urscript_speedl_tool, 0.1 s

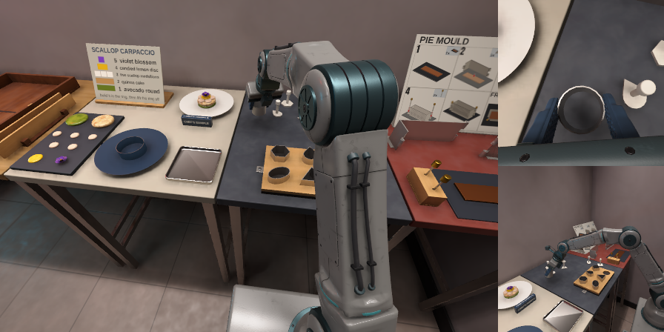R 37 421 706, -12 84 53, 97 0 24, 50. Base. Camera 486, 0 72 69, 100 0 0

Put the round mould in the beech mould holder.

speedl(in_tool([-0.149, 0.076, -0.147, 0.04, -0.03, -0.05]), a=5)
rq_move(161)
set_base([0.000, 0.000, 0.00])
